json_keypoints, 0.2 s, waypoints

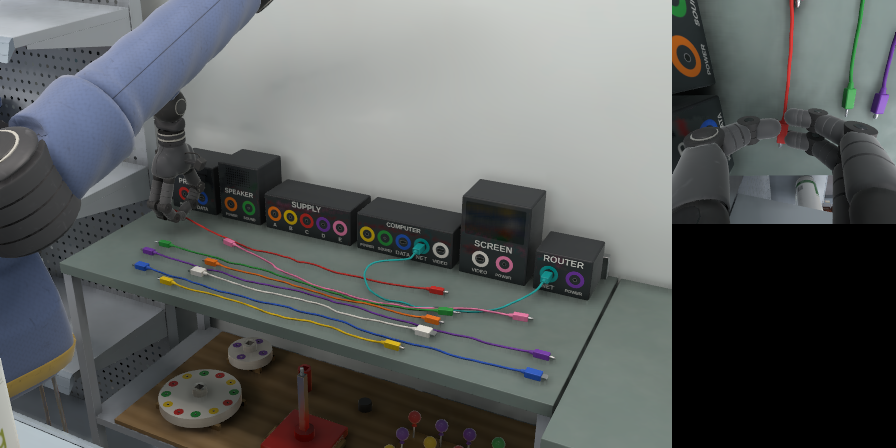R 692 239 31, 1 1 -100, -99 -13 -1, 3, tips 0 -15 159, 15 10 160, -15 12 161. Base. Camera -396 -1181 824, 68 60 -42, 65 -76 -2
{"arm": {"points": [690.9, 238.2, 151.1, 703.3, 240.6, 31.2, 680.1, 237.6, 31.0], "thumb": [0.0, -15.2, 158.8], "index": [15.2, 9.6, 160.0], "middle": [-15.2, 11.8, 160.6]}, "base": [0.0, 0.0, 0.000]}

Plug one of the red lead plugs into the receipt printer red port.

{"arm": {"points": [690.8, 238.5, 162.5, 701.3, 240.5, 42.6, 681.5, 237.9, 42.5], "thumb": [0.0, 7.1, 142.4], "index": [15.2, -7.8, 148.6], "middle": [-15.2, -9.2, 148.2]}, "base": [0.1, 0.1, 0.001]}
